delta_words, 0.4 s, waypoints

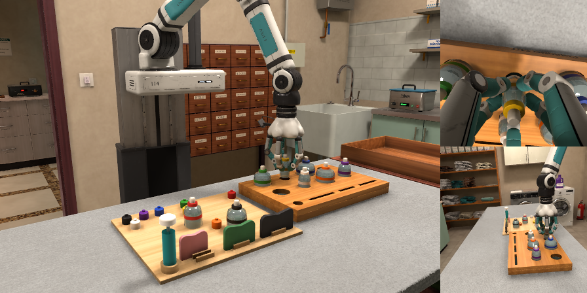R 192 305 1044, 0 100 0, 97 0 -25, 25, tips 0 -20 146, 19 -7 146, 12 17 146, -12 17 146, -19 -6 146. Base. Camera 382, 0 23 97, 100 1 0

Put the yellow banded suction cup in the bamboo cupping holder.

R down 19 close 14t500514492i482507489m488483488r512482488l520506488 B500500500
